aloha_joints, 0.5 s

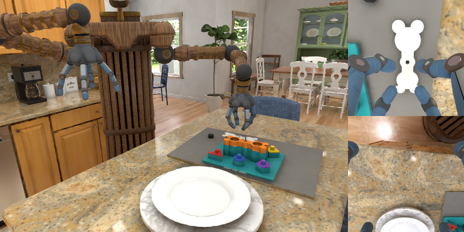R joints 48 105 -75 117 110 -96 -18, 569 -145 353, 0 0 -100, 0 100 0, 195, tips 0 -110 179, 109 0 179, 0 109 179, -109 0 179. L joints 97 89 -100 118 84 -81 21, 467 585 92, 0 0 -100, -100 2 0, 53, tips 0 36 178, 36 0 178, 0 -36 178, -36 0 178. Torso joints 401. Base. Camera 1589 2 543, -93 18 -31, 20 98 -3
[1.694, 1.560, -1.750, 2.060, 1.470, -1.416, 0.360, 0.27, 0.000, 0.036, 0.178, 0.036, 0.000, 0.178, 0.000, -0.036, 0.178, -0.036, 0.000, 0.178, 0.829, 1.827, -1.317, 2.045, 1.913, -1.667, -0.306, 1.00, 0.000, -0.110, 0.179, 0.109, 0.000, 0.179, 0.000, 0.109, 0.179, -0.109, 0.000, 0.179, 0.401, 0.000, 0.000, 0.000]

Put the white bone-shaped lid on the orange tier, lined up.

[1.705, 1.552, -1.761, 2.061, 1.459, -1.411, 0.352, 0.27, 0.000, 0.036, 0.178, 0.036, 0.000, 0.178, 0.000, -0.036, 0.178, -0.036, 0.000, 0.178, 0.829, 1.828, -1.318, 2.045, 1.912, -1.667, -0.305, 1.00, 0.000, -0.110, 0.179, 0.109, 0.000, 0.179, 0.000, 0.109, 0.179, -0.109, 0.000, 0.179, 0.401, 0.000, 0.000, 0.000]
